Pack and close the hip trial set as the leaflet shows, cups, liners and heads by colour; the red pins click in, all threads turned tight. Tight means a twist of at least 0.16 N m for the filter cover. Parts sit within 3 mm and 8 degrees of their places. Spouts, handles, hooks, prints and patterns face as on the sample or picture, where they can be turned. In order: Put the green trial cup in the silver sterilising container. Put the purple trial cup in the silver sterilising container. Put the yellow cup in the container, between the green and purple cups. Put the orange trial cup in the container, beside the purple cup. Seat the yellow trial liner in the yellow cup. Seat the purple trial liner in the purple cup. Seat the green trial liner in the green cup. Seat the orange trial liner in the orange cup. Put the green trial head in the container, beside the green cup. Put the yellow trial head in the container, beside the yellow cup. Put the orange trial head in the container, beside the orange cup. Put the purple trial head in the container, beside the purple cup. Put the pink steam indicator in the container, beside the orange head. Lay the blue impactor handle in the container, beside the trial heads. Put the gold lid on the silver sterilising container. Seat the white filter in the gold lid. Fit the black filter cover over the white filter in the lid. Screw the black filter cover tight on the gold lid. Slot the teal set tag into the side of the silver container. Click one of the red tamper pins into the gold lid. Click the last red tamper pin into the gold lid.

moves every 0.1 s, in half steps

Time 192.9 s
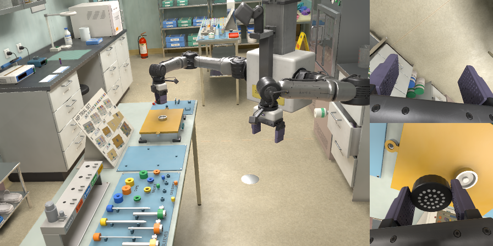C524 R451682730500600500549500413058e494643796 L564653544500600500437500578094e644618553

R508512409500440500500
R506518428499452502500
R504526447500464500500
R502524471498482499500
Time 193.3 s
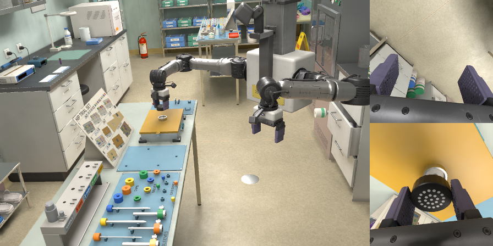C524 R452685711500600500581500441058e486643786 L564653544500600500437500578094e644618553

R500520490498494499500
R500512500
hold
R500500500
